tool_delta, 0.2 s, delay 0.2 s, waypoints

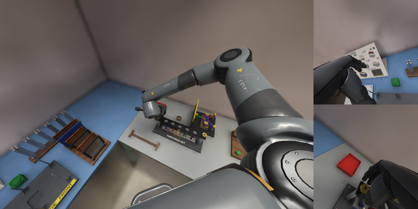R 13 579 419, 3 100 2, 46 -3 89, 33, tips 15 22 123, 26 72 125, 6 72 124, -13 42 62. L -663 369 26, 0 100 0, 100 0 7, 96, tips 17 13 122, 29 -106 123, 6 -107 125, -18 -107 121. Base. Head -17 48. Camera 725, 0 74 67, 100 0 0

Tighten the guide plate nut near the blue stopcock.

R499500501500501477501t502500500i501501500m500500500r500498504 L500501500500500500500 B500500499
